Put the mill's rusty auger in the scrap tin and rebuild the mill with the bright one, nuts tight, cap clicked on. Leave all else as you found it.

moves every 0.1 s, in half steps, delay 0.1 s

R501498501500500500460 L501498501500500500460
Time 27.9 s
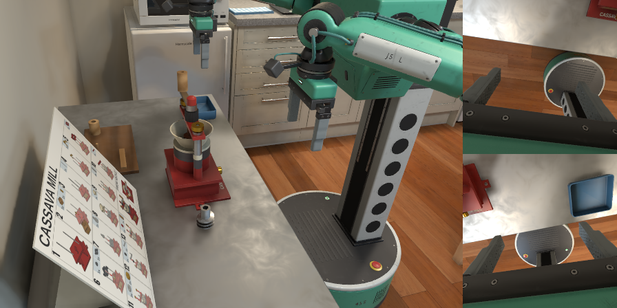C533 R482599525501600500475501597110e490554617 L541598420500600499475501597110e626557383

R499494490496500498460 L491496508500506500460
R495486472490500498460 L477492519500518500460
R489478447483498497460 L455486534500534500460
R485468424478498493460 L432480547500548500477
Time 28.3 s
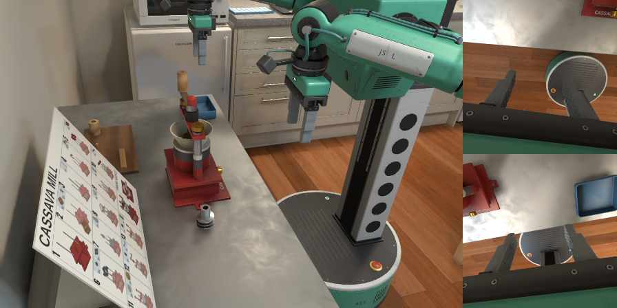C533 R480596519503600493474508596049e489555614 L535596423500600500489500599048e619552384

R482464410473498492460 L419478553500554500500
R481460406472498493470 L414478557499558501500e398446526
R482462407469498493500 L414478557499560501500e401450531
R487464409463498493500 L416476556501560501500
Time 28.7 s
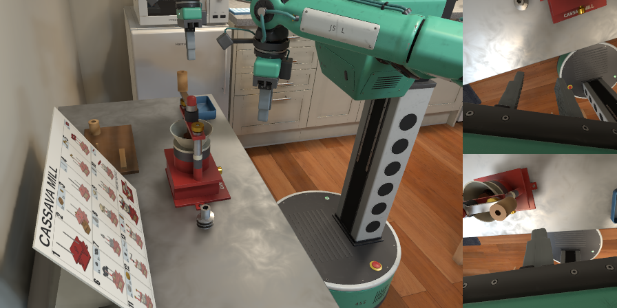C533 R476589501508597476474526593000e488556604 L519593433500600499526501596046e603544387

R487476424469500493500 L416476559501562501500
R489490447480500496500 L413478559500568503500
R495500472 L416482556500574500500e408484547
R500500492 L419486556500582500500e410488550
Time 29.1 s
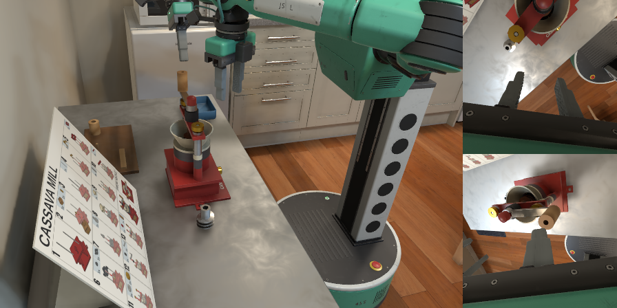C533 R473586485512590459475543587000e488560595 L497588447501600500575500567046e577536398

L426492552500570503500e419498548
L432500547500548503500e432502544
L452512533501530501500
L475520517500518500500
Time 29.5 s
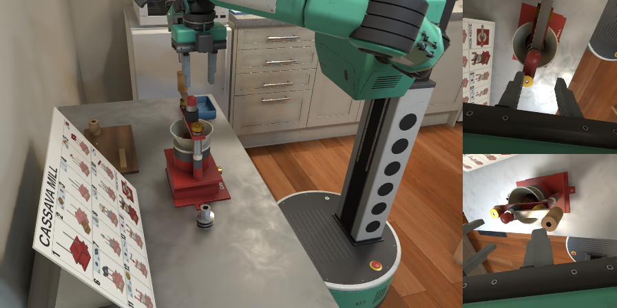C533 R473586485512590458475543587000e488560595 L482589457500600500595500532046e562536407

L493518507499510501500
hold
hold
L501498501
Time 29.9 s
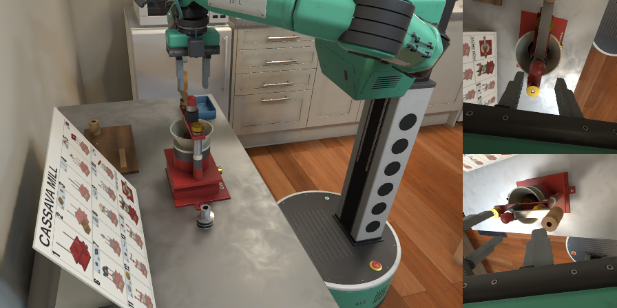C533 R473585485512590458475543587000e488560595 L481591458500600500596500528046e561537408

hold
hold
L503498503
R504496504 L504496504
hold
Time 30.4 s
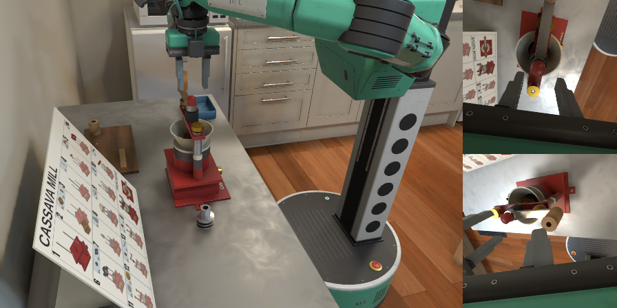C533 R473586485512590458475543587000e488560595 L481591458500600500596500528046e561537408

hold
hold
R497516503499498499500 L497518503500500500494
R494532503 L494538503
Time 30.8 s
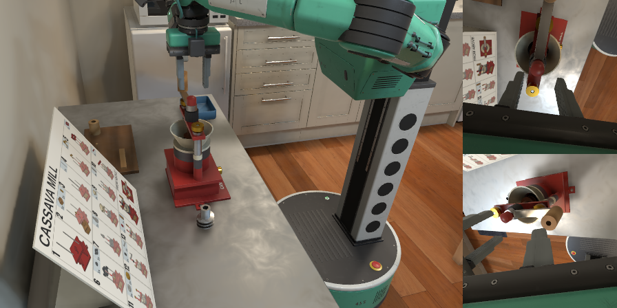C533 R473586485512590458475543586000e488561595 L481591458500600500596500528042e561538408

R496534501 L494546503
R499524501 L498540504
R503512503 L503522503500500500500e494506503
hold
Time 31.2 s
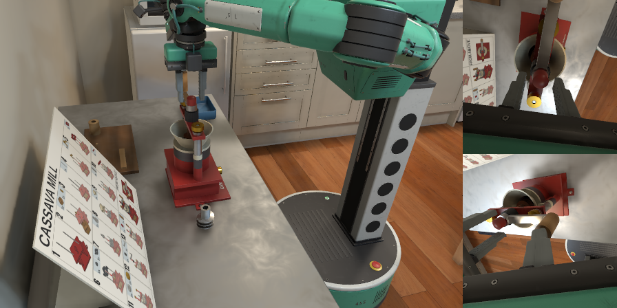C533 R472592485513590458474544586000e488564596 L480601458500600500596500528040e559541408

L501498501
hold
hold
hold
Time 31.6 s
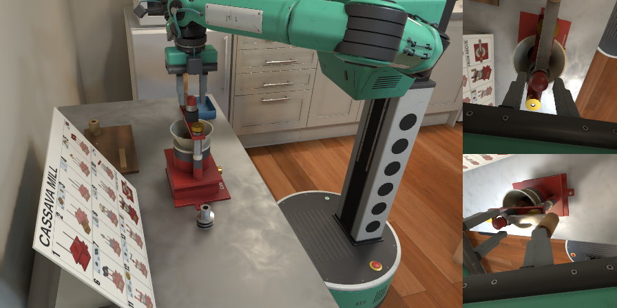C533 R472592486513590458474544586000e488564596 L480601458500600500596500528040e559541408

L501496501500500500460
hold
hold
hold
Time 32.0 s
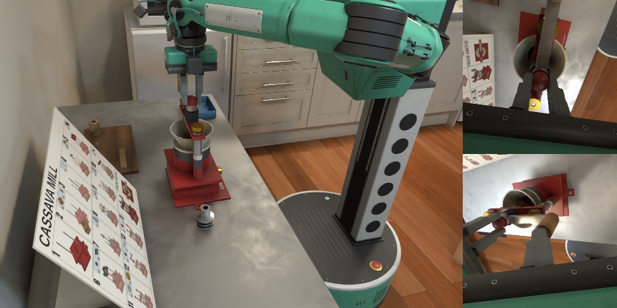C533 R472592486513590458474544586000e488564596 L480601458500600500596500528022e559541408

L501496501
L501490501
L501484501
R503504500 L501480501
L503484503
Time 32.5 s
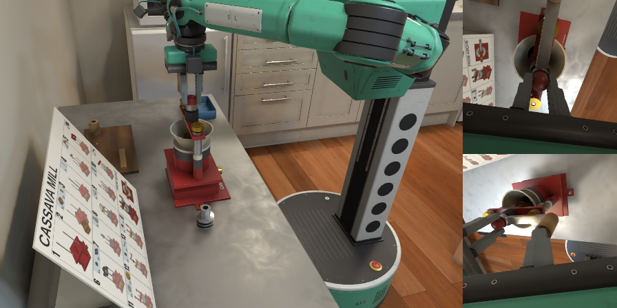C533 R472592486513590458474544586000e488564596 L480599458500600500596500528022e559540408

hold
L501498501
hold
hold
R501486499502514496536 L506486497
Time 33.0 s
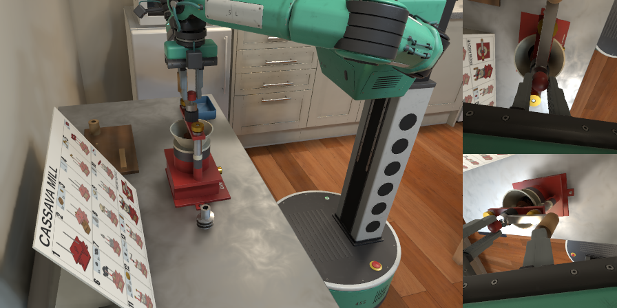C533 R472592486513590458474544586000e488564596 L480598458500600500596500528022e559540408

R503470494502530490500 L512476489
R506468483503548486500 L529482470
R511476474508564482500 L550496451
R514488460511574479500e510462455 L563512433e564514452
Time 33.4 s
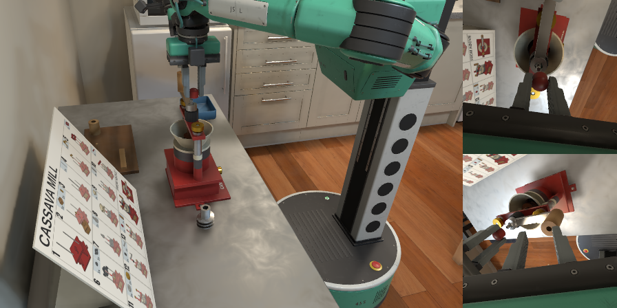C533 R472587483509590457503543590036e489559593 L484595453500600500596500528022e567540403

R516502453515578478500 L568526426e570520452
R516512453519580480500 L568536426e574526453
R514522457523580481500 L564542430
R513532467526578481500 L561552436
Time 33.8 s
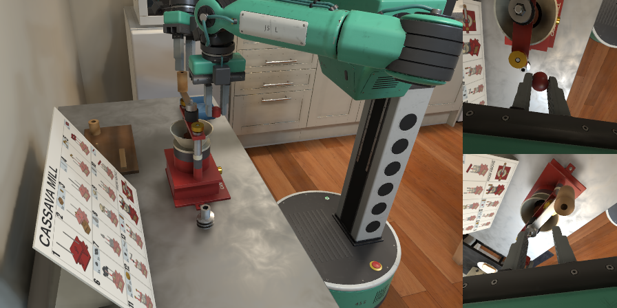C533 R475588474502594465553529580036e491552583 L497600439500600500596500528022e579544394

R511538479528574483500 L555564444500500500500
R507546490529568484500 L546576452
R506550500527556488500 L537586460e540538482
R504548504516532494500 L529594470e523530490
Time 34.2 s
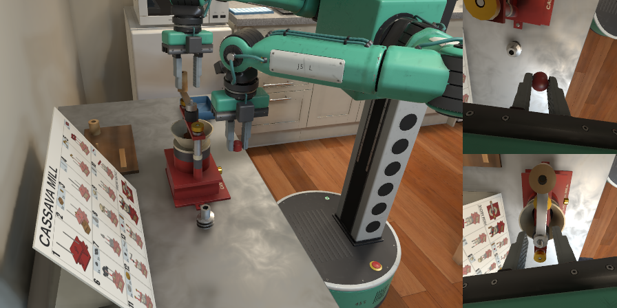C533 R477597468501599486590505542036e497550566 L509615426500600500596500528022e594553387

R503540503504512499500 L524598478
R501520504 L518598484
L513602488
R503498503 L509602492
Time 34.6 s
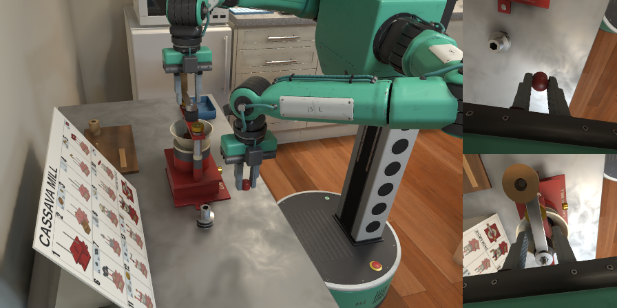C533 R478605468503600493596499528036e498554562 L514639419500600500596500528022e598562385

L506596497e479526503
L503576500e477518505
L501554501
L503534503
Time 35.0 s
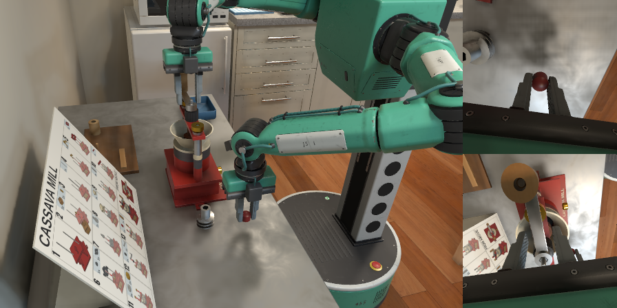C533 R478605468503600493596499528036e498554562 L515659418500600500596500528022e594567385

L503520503
L501508501
hold
hold
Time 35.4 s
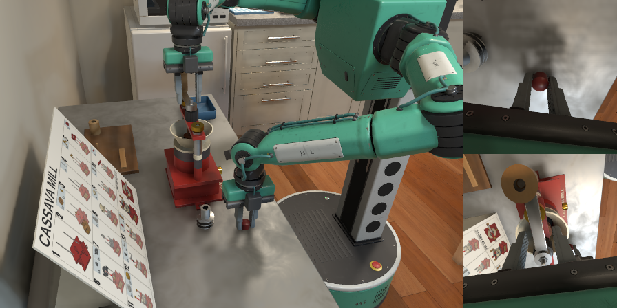C533 R478605468503600493596500529036e498554562 L515662418500600500596500528022e594568386

hold
hold
R499500501 L501502501
R497500500500498500464 L501500501500498500518
R499500501 L501498501
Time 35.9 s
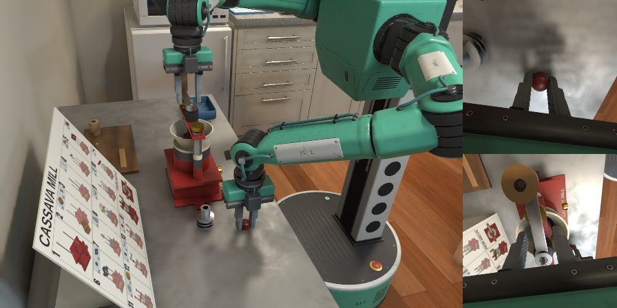C533 R477605468503600493596500529036e498554562 L515662418500600500596500528022e594568386

hold
hold
R501496504501500501500 L500492503
R503492503507500505500 L501476501
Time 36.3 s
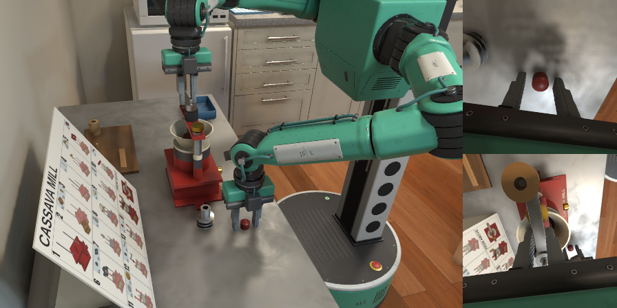C533 R477606468503600493596499529017e498554562 L515662418500600500596500528040e594568386

R501484501513502505500 L503454503500502500500
R501472501 L501428504500506500503
R503464503504500502500 L500410503500508500500e514470498
R501460507 L497402506500508500500e508468500
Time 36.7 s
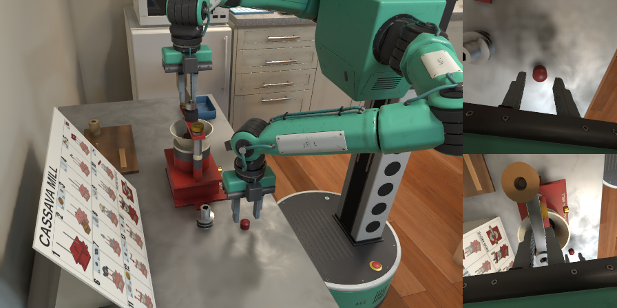C533 R477602467501600500596500529017e500551558 L515651418500600500597500526043e598564385

R501460507 L495398510500510500500e508470500
R504466519 L491398511500512500500e500472503
R510476534 L485398514500512500500e491468505
R513500561 L479402519500512500500
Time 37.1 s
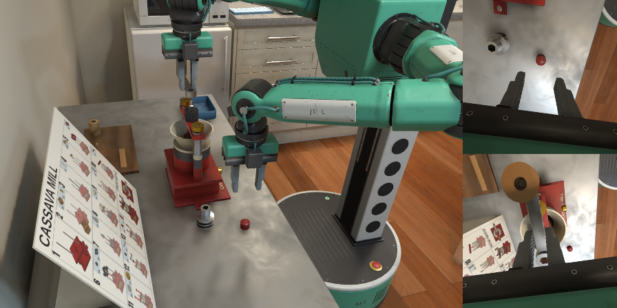C533 R478595470500600500596500529017e499547562 L513629420500600500598500518043e599557385

R515524581 L472404526500510500500
R518542593 L459412535499508499500
R519554591 L450426543499508499500
R519564589 L440446550500510500500e427464532
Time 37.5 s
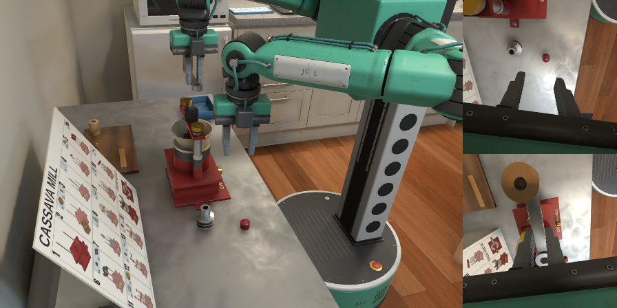C533 R481601487500600500596500529017e492550582 L505609426500600500599500511043e589550389

R518570584 L433464554500510500500e421468538
R515576576 L430478557499510501500e416480542
R513584564 L434490555499510501500e422488542
R512592554 L452506539
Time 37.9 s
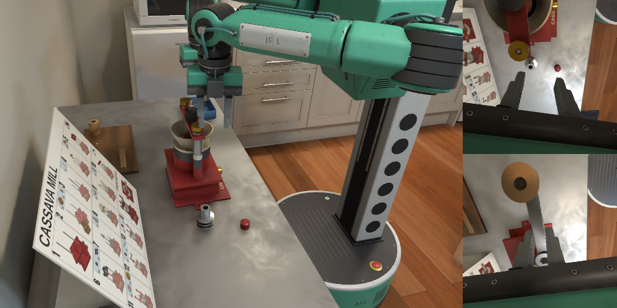C533 R484615502500600500596500529017e489555594 L492603436501600500600499504043e577545395

R510594546 L472520523501504501500
R510596534 L490532510
R507600526 L498534504
R505602517 L503522503
